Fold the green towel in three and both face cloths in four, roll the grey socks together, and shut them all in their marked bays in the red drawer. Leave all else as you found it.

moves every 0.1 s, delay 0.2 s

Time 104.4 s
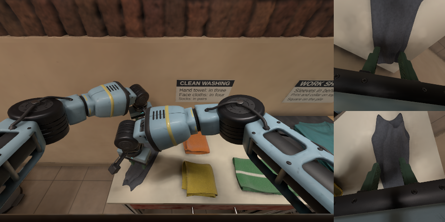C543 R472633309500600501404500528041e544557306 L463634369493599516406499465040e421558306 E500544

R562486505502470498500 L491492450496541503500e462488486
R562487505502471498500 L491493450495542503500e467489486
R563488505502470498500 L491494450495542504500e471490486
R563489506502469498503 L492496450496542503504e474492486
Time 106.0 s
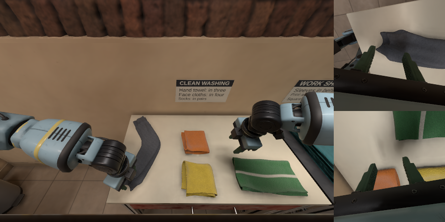C543 R571620325500599517499517401055e628535275 L461636296502600505539494592058e389550294 E500544

hold
hold
hold
L500500500
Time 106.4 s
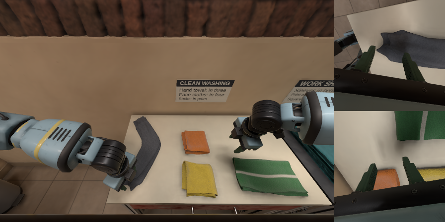C543 R571620325500599517500517401055e629535275 L461636296502600505539495592058e389550294 E500544

R499501500
hold
hold
hold
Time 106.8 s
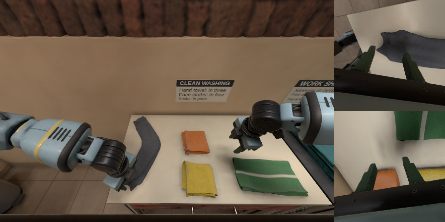C543 R571620325500599516500516401055e629535275 L461636296502600505539495592058e390550294 E500544

L502512501
L503523501500499500500
R500500500 L502526500
L501521501500500500486
L501512503
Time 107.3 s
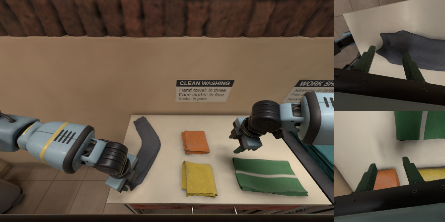C543 R571620325500599516500516401055e629535275 L462642296502600505538495592058e392555295 E500544

L502506505500500500477
L502506506
L501506505499500501490
L502506507499500500490
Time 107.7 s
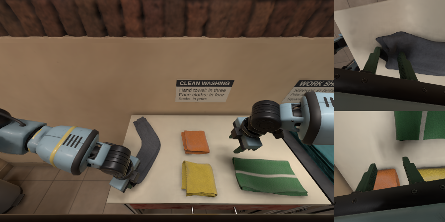C543 R571620325500599517500517401055e628535275 L463646299502600506539494592029e393556296 E500544

L502507506499500500490
L502507507499500500491
L502507506499500501495
hold
